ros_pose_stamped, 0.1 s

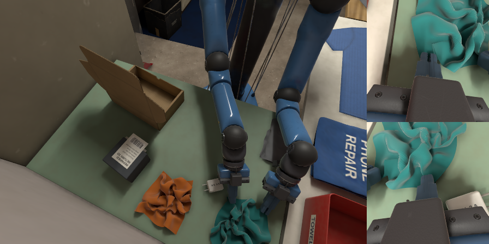R 764 185 20, 64 35 -69, 48 -88 0, 0. L 746 297 20, 73 -3 -69, -4 -100 0, 4. Base. Camera 889 78 702, -41 -23 -88, -45 89 -2
right_pose: {position: {x: 0.7642, y: 0.1850, z: 0.0198}, orientation: {x: -0.890, y: -0.226, z: -0.383, w: 0.097}}
right_gripper: {position: 0.0000}
left_pose: {position: {x: 0.7457, y: 0.2965, z: 0.0198}, orientation: {x: 0.918, y: -0.020, z: 0.395, w: 0.010}}
left_gripper: {position: 0.0038}
base: {forward: 0.0000, left: 0.0000, turn_left: 0.000}

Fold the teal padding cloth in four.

right_pose: {position: {x: 0.7644, y: 0.1851, z: 0.0145}, orientation: {x: -0.892, y: -0.227, z: -0.378, w: 0.097}}
left_pose: {position: {x: 0.7469, y: 0.2969, z: 0.0155}, orientation: {x: 0.920, y: -0.019, z: 0.392, w: 0.011}}
left_gripper: {position: 0.0062}
base: {forward: 0.0000, left: -0.0001, turn_left: 0.000}
